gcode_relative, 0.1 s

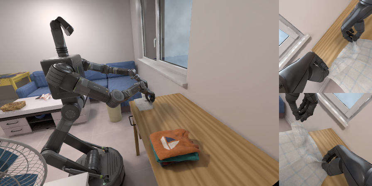R 596 75 821, 5 2 -100, 92 38 6, 0, tips 16 42 122, 20 56 125, 4 56 125, -13 51 122, -28 52 109. L 594 264 864, 5 -2 -100, -91 41 -6, 0, tips 15 -43 123, 17 -54 125, 4 -52 125, -12 -47 122, -28 -49 109. Base. Camera 288 -955 1362, 19 90 -39, 97 -23 -7

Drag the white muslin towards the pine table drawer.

T1 G91 G1 X-3.2 Y0.1 Z-1.0 A-0.2 B-0.1 C0.3 S0.0
T2 G91 G1 X-6.4 Y0.1 Z-2.2 A-0.1 B-0.2 C-0.3 S0.0
